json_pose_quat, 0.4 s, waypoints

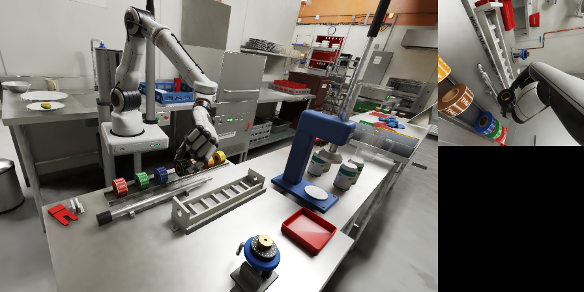R 644 60 102, 9 -68 -73, 99 15 -1, 29, tips 21 31 177, 22 101 178, 9 62 92, -14 58 82, -30 58 74. Camera 1182 -205 448, -74 54 -41, 54 83 13
{"arm": {"position": [0.644, 0.060, 0.102], "rotation": [0.275, 0.605, 0.705, -0.246], "gripper": 0.029, "thumb": [0.021, 0.031, 0.177], "index": [0.022, 0.101, 0.178], "middle": [0.009, 0.062, 0.092], "ring": [-0.014, 0.058, 0.082], "little": [-0.030, 0.058, 0.074]}}

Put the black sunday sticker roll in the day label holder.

{"arm": {"position": [0.745, 0.033, 0.099], "rotation": [0.280, 0.604, 0.705, -0.243], "gripper": 0.014, "thumb": [0.022, 0.047, 0.174], "index": [0.023, 0.086, 0.175], "middle": [0.009, 0.064, 0.089], "ring": [-0.015, 0.060, 0.080], "little": [-0.030, 0.059, 0.072]}}
